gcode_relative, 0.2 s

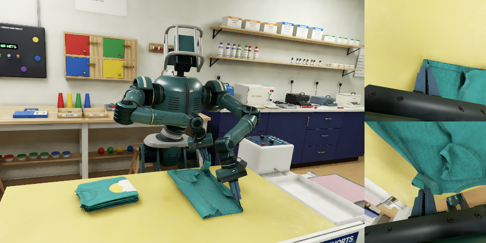R 339 39 916, -10 41 -91, -46 -83 -32, 3. L 598 57 856, 34 21 -92, -6 -97 -24, 2. Base. Camera 1376 -528 1368, -90 37 -23, 37 93 8

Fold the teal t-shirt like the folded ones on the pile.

T1 G91 G1 X-0.7 Y-23.6 Z-4.6 A2.4 B0.0 C0.0 S0.0
T2 G91 G1 X-0.2 Y-7.6 Z-1.6 A1.7 B-0.2 C0.0 S0.0
